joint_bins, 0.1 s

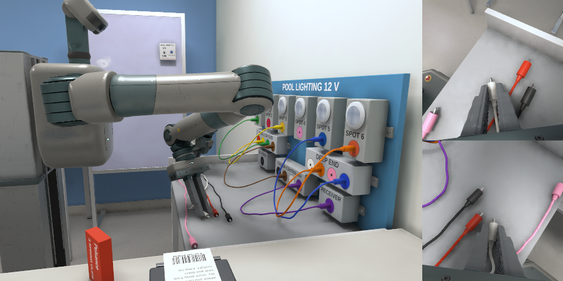R joints 96 16 -121 138 -107 97 5, 409 -175 16, 25 -43 -87, -87 -50 0, 14. L joints 96 41 -118 119 -85 94 24, 430 309 18, -31 39 -87, 78 62 0, 14. Torso joints 643. Base. Camera 259 -982 388, 21 96 -18, 98 -21 0

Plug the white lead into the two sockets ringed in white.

130 128 130 129 131 128 128 0 130 128 129 128 130 129 128 0 128 128 128 128
